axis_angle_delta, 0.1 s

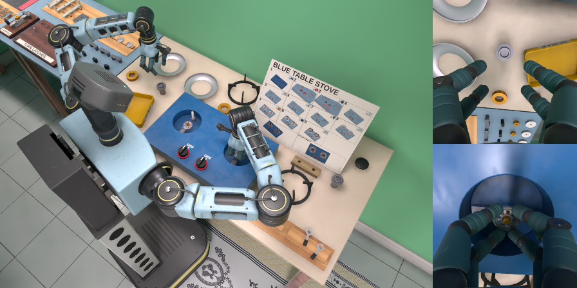R 396 -175 66, 0 0 -100, 96 28 0, 9, tips 20 -9 131, 19 16 131, -19 12 131, -19 -8 130. L 403 308 166, -1 0 -100, -95 -31 1, 45, tips 19 31 131, 19 -30 131, -19 -30 131, -19 30 131. Base. Camera -67 -586 1120, 34 40 -85, 72 -69 -3

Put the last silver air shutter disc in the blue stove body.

right position: 0.0 0.1 -1.0; rotation: 0.98 -0.11 0.19 0.1; gripper: 0.0; thumb: -0.2 1.0 -0.4; index: 0.0 -1.2 -0.4; middle: 0.0 -1.5 -0.7; ring: 0.0 1.2 -0.5
left position: 0.0 0.0 0.0; gripper: 4.5; index: 0.0 -0.1 0.0; middle: 0.0 0.0 0.0; ring: 0.0 -0.1 0.0
base: 0.0 0.0 0.0
